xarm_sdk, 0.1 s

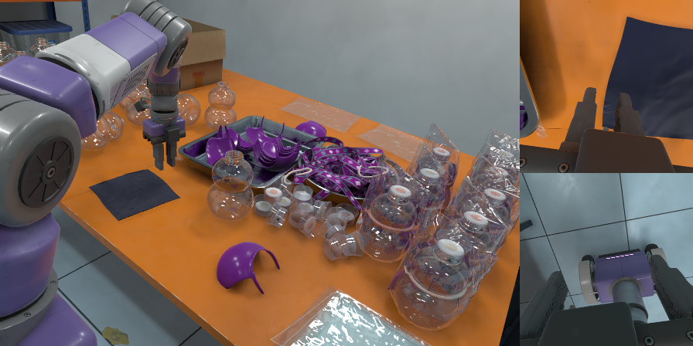R 492 31 934, 0 0 -100, 0 -100 0, 94. L -302 638 781, 0 1 -100, -15 -99 -1, 24. Camera 392 72 1290, -49 71 -50, 78 62 12
right.set_servo_cartesian([492.2, 30.7, 933.5, -180.0, 0.0, 0.0])
right.set_gripper_position(850)
left.set_servo_cartesian([-301.5, 638.3, 781.4, -179.7, 0.0, -8.7])
left.set_gripper_position(217)

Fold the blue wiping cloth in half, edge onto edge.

right.set_servo_cartesian([492.2, 30.8, 933.6, -180.0, 0.0, 0.0])
left.set_servo_cartesian([-301.4, 637.8, 780.8, -179.7, -0.1, -8.7])
